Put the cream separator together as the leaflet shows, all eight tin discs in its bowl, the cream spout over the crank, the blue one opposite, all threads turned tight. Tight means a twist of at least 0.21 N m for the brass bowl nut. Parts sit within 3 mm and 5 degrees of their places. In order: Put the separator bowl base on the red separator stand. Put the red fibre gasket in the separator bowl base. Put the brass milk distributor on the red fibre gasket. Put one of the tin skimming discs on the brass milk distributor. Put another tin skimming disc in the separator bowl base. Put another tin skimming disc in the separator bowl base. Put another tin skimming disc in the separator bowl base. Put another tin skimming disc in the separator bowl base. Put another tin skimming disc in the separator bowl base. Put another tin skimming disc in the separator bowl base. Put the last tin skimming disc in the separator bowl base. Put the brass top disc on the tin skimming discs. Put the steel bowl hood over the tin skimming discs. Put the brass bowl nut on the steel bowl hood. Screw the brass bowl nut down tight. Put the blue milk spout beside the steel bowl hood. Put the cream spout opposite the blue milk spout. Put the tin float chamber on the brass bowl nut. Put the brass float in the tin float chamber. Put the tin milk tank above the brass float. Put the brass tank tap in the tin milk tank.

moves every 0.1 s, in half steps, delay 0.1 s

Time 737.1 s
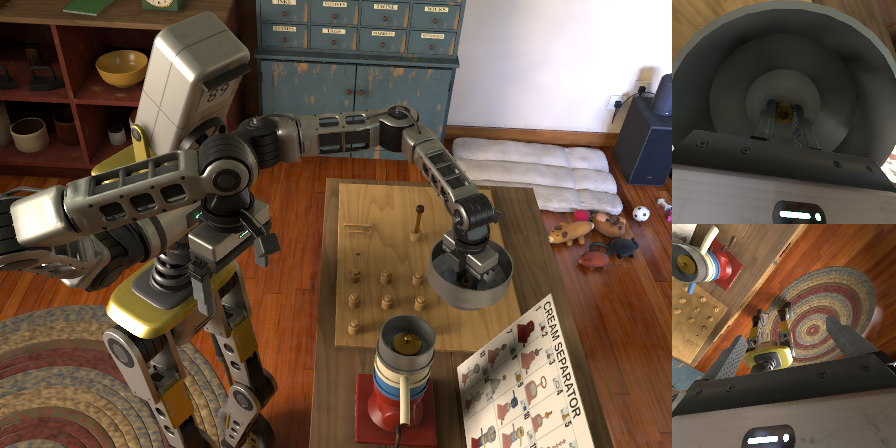C541 R467676419500600500443500418110e399643409 L574751496511599508558500418024e537694557

L439436431
L437438430
L438442427
L436446425
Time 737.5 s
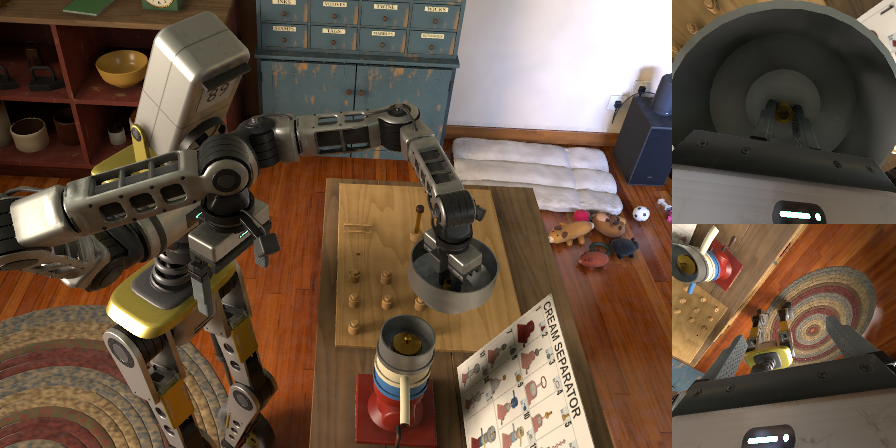C541 R467676419500600500443500418110e399643409 L561738481511599508558500418024e537687546

L434456425
L435468427
L447494438
L459520453
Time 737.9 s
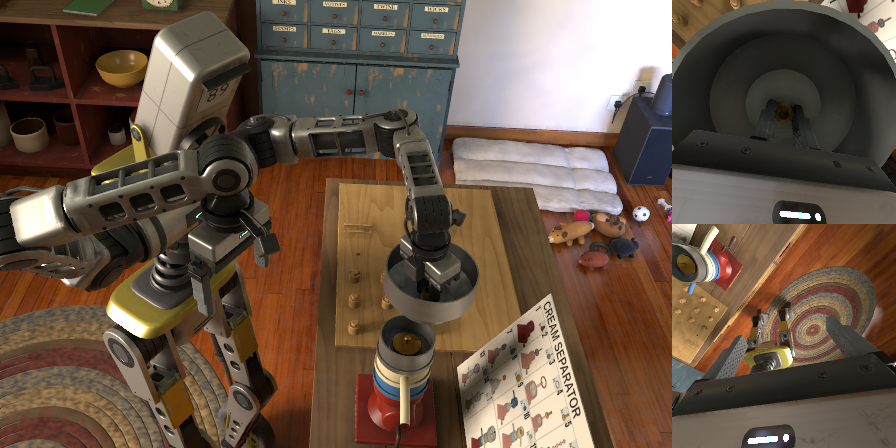C541 R467676419500600500443500418110e399643409 L547729465511599508558500418024e534682532

L474546472
L487558485
L495550494
L499532498
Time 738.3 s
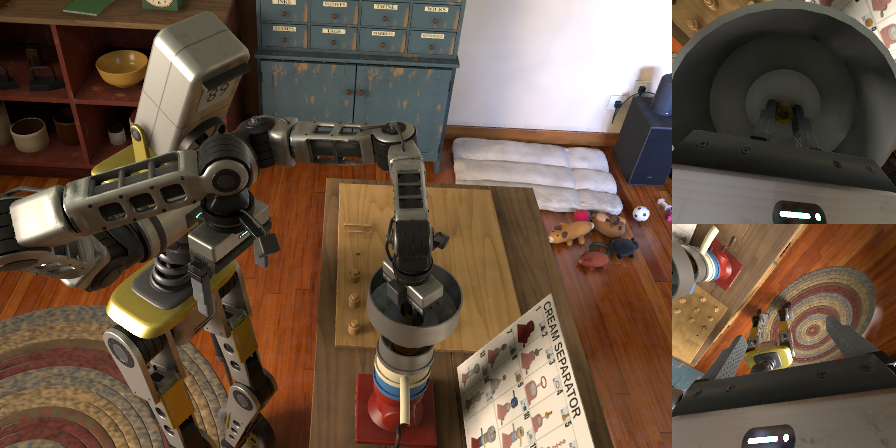C541 R467676419500600500443500418110e399643409 L541737458511599508558500418024e533686525

L498514501
hold
hold
hold
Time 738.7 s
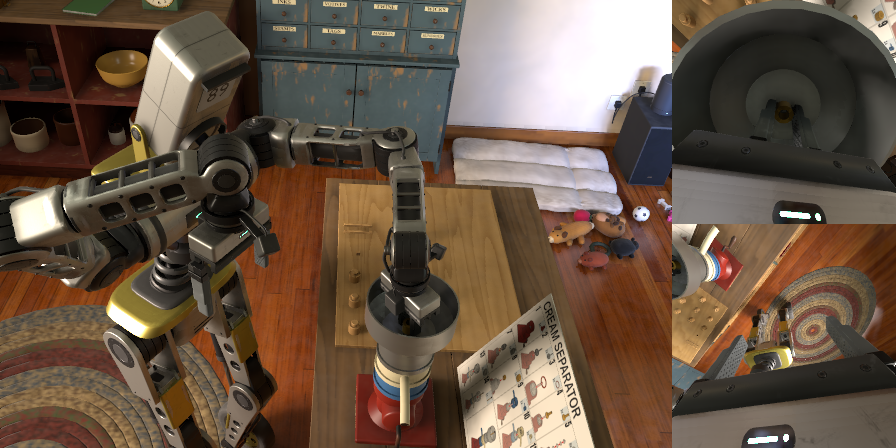C541 R467676419500600500443500418110e399643409 L541741458511599508558500418024e534688525

hold
L503502500
L503508500
L500514500
L498516501
L500512500
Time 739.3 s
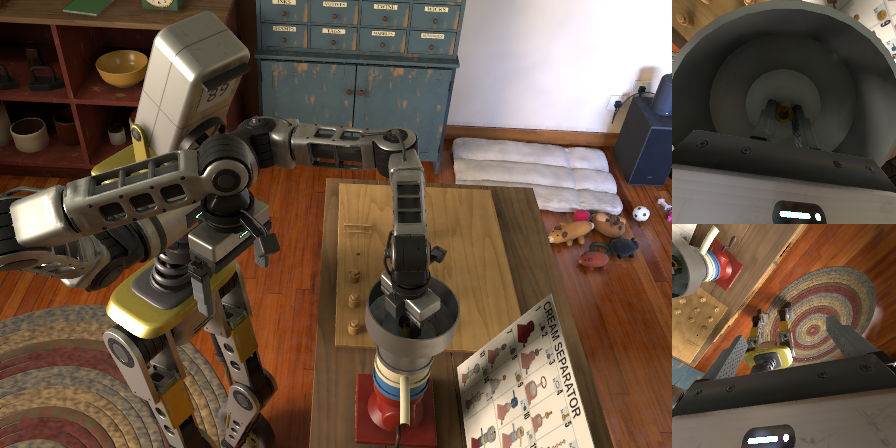C541 R467676419500600500443500418110e399643409 L541744458511599508558500418024e534689525

L500504500
hold
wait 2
L500500500500500500520
hold
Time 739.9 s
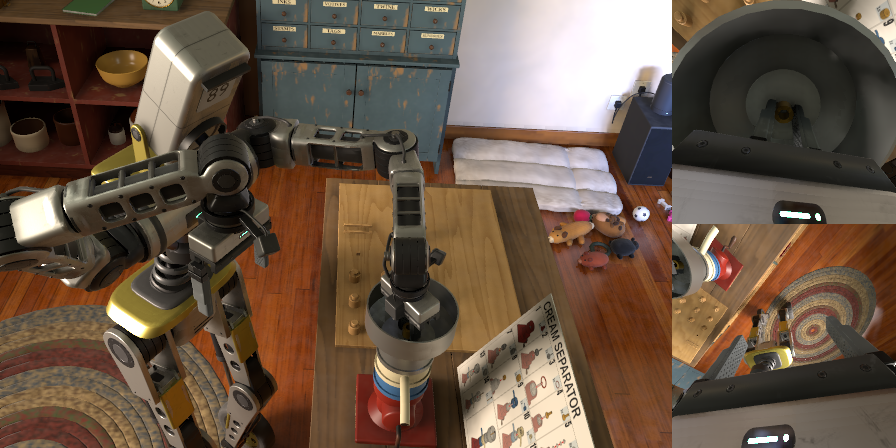C541 R467676419500600500443500418110e399643409 L541745458511599508558500418024e534690525

hold
hold
L500494500
L500482500
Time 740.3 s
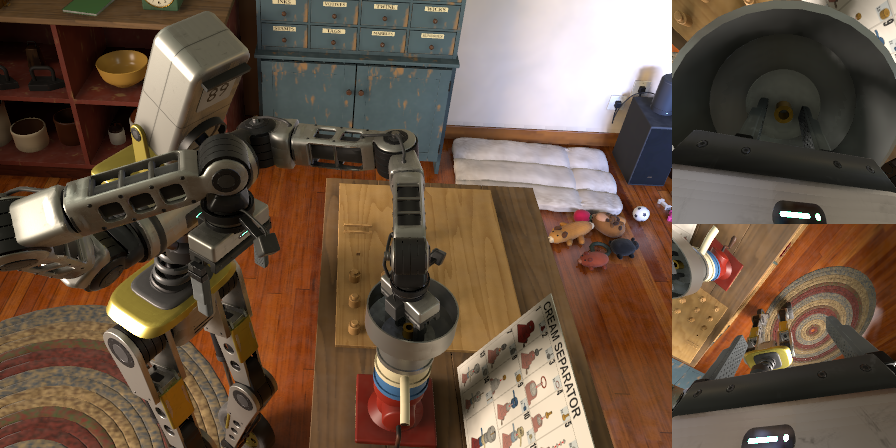C541 R466676419500600500443500418110e399643409 L541745458511599508558500418044e534690525

L500462500
L500440500e493466501
L500418500e489454499
L500402500
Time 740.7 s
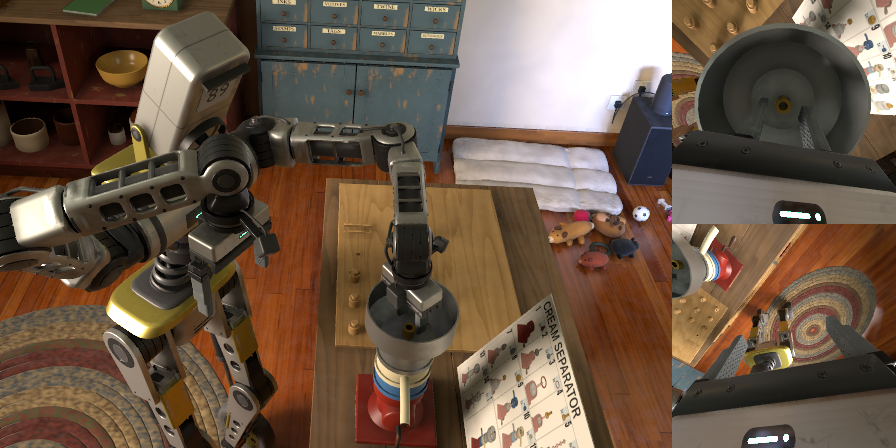C541 R467676419500600500443500418110e399643409 L541735458511599508558500418044e533686525

L500404510
L504420527e491452523
L510446554e501462551
L515472581500500503500e510480579
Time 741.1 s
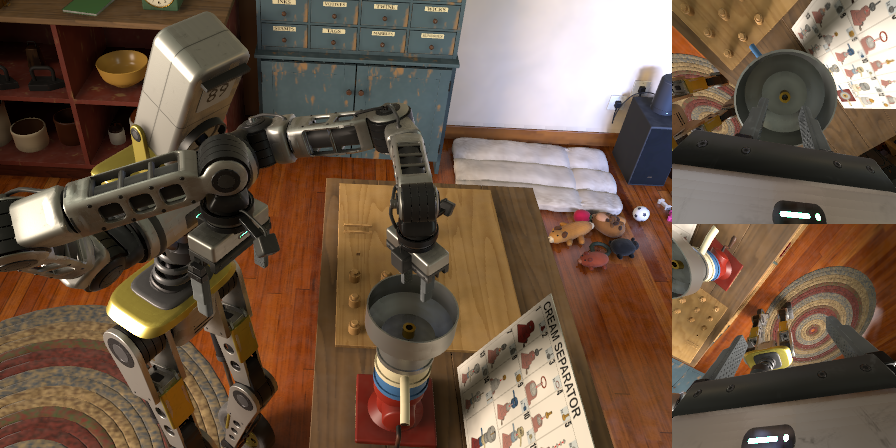C541 R466676419500600500443500418110e399643409 L542716461511599508558500418044e531675527

L516498598498500504497
L516514605
L518524607500500503500
L518532604500500503500
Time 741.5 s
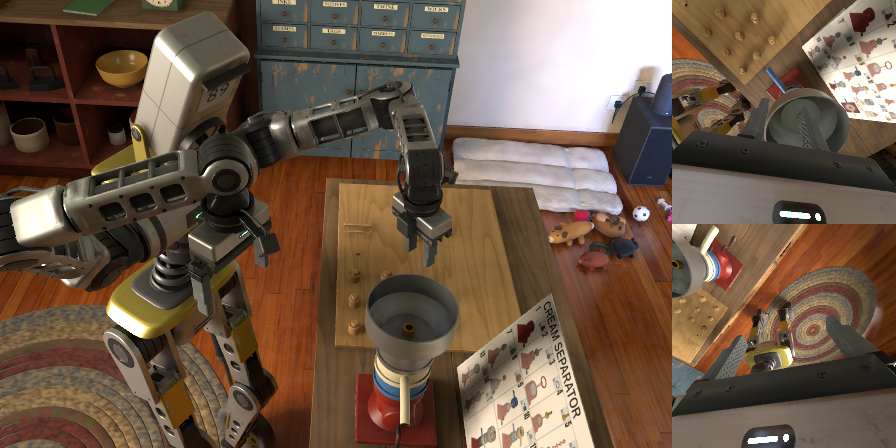C541 R467676419500600500443500418110e399643409 L545716482510599506558500418041e534675547

L518536604500500503500
L518540604500500503500
L517542603498500504500
L515542601
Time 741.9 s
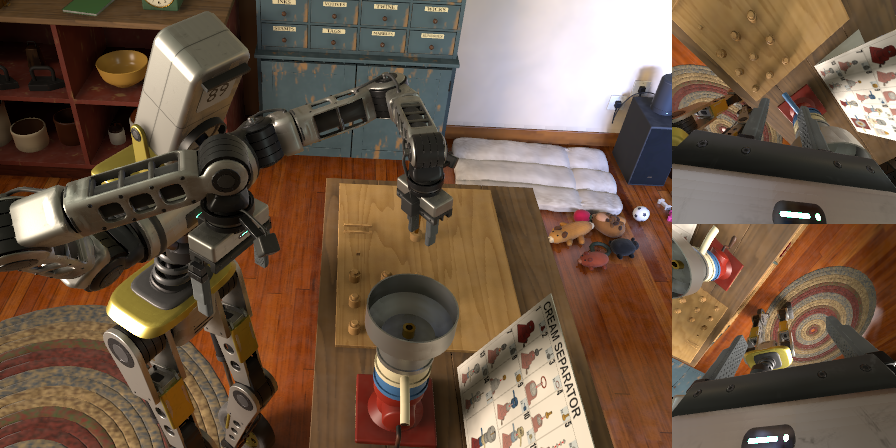C541 R466676419500600500443500418110e399643409 L549724505508600505558500418041e533682569

L515542601500500503500
L517544600500500503500
L517546600500500503500
L517546600500500503500
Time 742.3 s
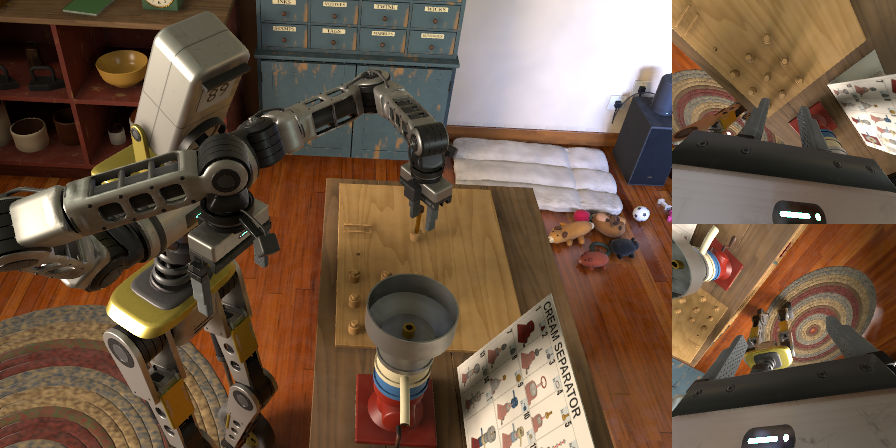C541 R466676419500600500443500418110e399643409 L552734526506600504558500418041e525691589

L517546600497500503500
L517546600
L516548598500500503500
L516550598500500503500
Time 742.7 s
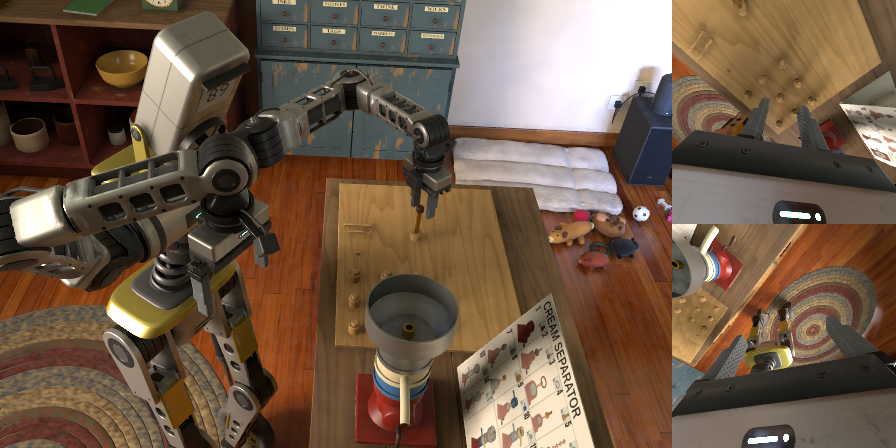C541 R466676419500600500443500418110e399643409 L556744548504600502558499418041e513699603

L516550598
L516550598498500501500e450522530
L517550597e459518523
L516554595500500503500e467516517
